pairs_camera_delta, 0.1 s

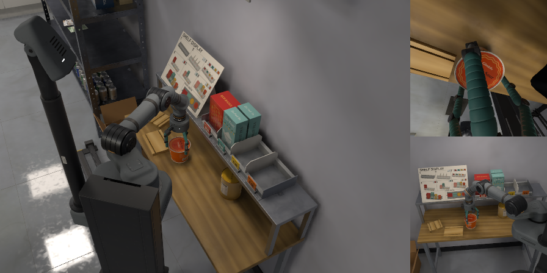R -137 51 2014, -5 73 68, 100 0 7, 117. Base. Camera 1512, 4 -73 -68

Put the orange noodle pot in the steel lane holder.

position x=+1 y=-10 z=-40 rotation rx=+0.0 ry=-0.5 rz=-0.5 grip=-1 | base forward=+0 left=+0 turn_left=+0.0
